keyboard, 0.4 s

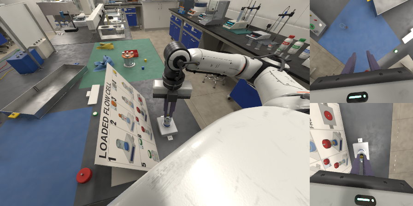R 58 395 299, 0 100 0, 100 0 -4, 12. L -517 299 174, 0 100 0, 38 0 92, 41. Base. Camera 1308, 0 74 68, 100 0 0

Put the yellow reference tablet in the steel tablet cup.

R> s1 z29
